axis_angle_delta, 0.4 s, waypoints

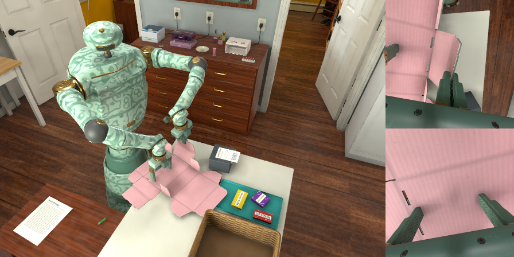R 464 -66 15, 0 0 -100, -2 100 0, 99. L 465 105 119, -1 18 -98, -3 98 18, 2. Base. Camera 1188 -603 1088, -52 55 -66, 73 68 -1

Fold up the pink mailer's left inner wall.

right position: -0.1 -0.1 -1.0; rotation: -0.59 0.80 0.07 0.5; gripper: 10.0
left position: 0.2 -0.2 1.5; rotation: -0.94 -0.24 0.23 0.9; gripper: 5.2
base: 0.0 0.0 0.0
